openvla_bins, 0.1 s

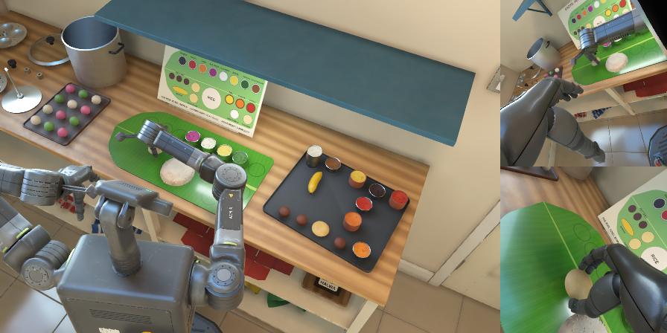R -341 -71 1608, -2 59 81, -12 -80 59, 51, tips 15 14 125, 24 79 126, 6 80 125, -10 42 59, -22 41 53. L -421 80 1156, -3 60 80, -11 79 -60, 96, tips 15 12 123, 21 -106 124, 4 -106 125, -13 -107 122, -28 -104 102. Base. Camera 1307, 3 -60 -80

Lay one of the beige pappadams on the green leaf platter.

127 132 133 128 128 128 98 128 128 128 128 128 128 128 128 128 128 128 128 128 128 128 128 128 128 128 128 128 255 128 128 128 128 128 128 128 128 128 128 128 128 128 128 128 128 128 128
